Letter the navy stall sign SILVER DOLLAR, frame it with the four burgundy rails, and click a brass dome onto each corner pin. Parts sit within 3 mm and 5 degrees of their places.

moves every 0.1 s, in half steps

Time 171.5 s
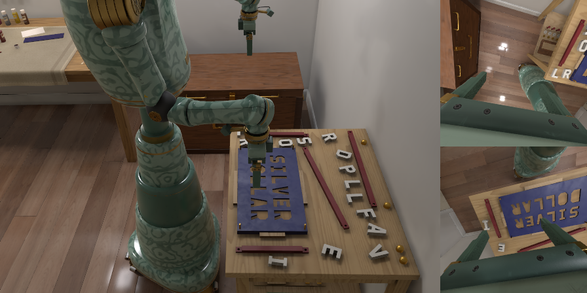C540 R518705462499600500504500600110e452662490 L522696637499600500496500400110e459627668

hold
Re497502488
Re489504471
Re487504463
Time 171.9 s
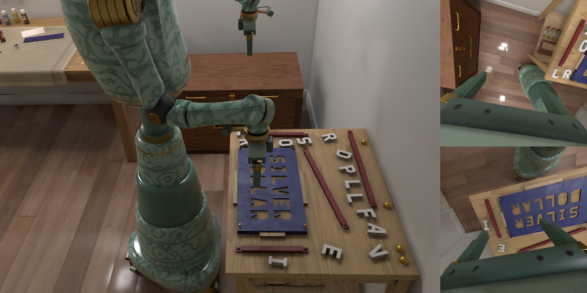C540 R518705463499600500504500600110e451662487 L522696637499600500496500400110e459627668

hold
hold
hold
B500500501
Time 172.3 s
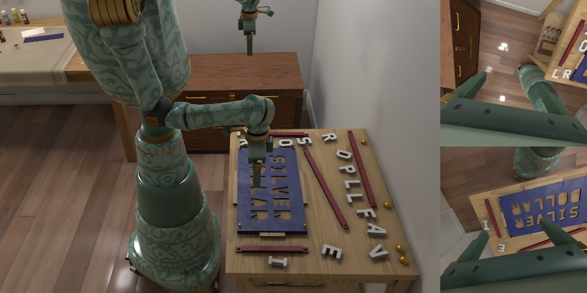C540 R518705463499600500504500600110e450662484 L522696637499600500496500400110e459627668

B499498505
B496495514
L498498498 B494492524
R496498498 B491489533
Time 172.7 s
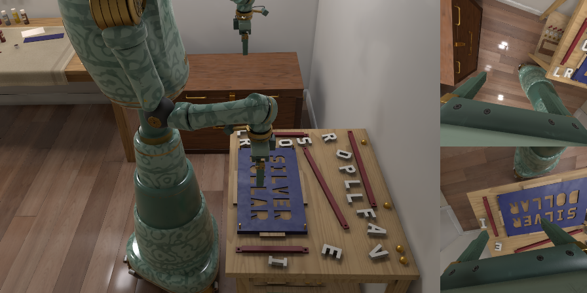C540 R520705465499600500499500600110e451662483 L516696639499600500502500400110e453627668

B489485542
B488482550
B486480557
B484477564
